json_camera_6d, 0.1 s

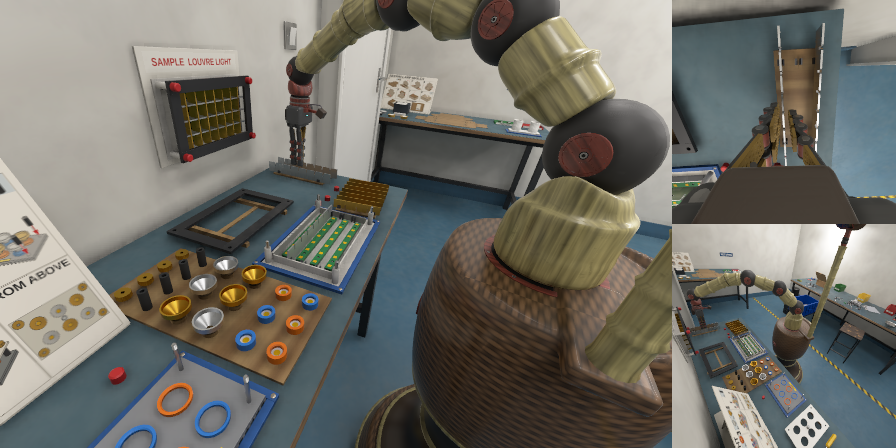R -130 -227 1049, -8 86 50, 40 -43 81, 13. Base. Camera 412, 7 -86 -50
{"arm": {"position": [-0.130, -0.227, 1.049], "rotation": [-0.915, -0.260, 0.309, 0.397, -0.431, 0.810], "gripper": 0.013}, "base": [0.000, 0.000, 0.000]}

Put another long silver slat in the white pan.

{"arm": {"position": [-0.131, -0.215, 1.054], "rotation": [-0.919, -0.250, 0.306, 0.389, -0.438, 0.811], "gripper": 0.013}, "base": [0.000, 0.000, 0.000]}
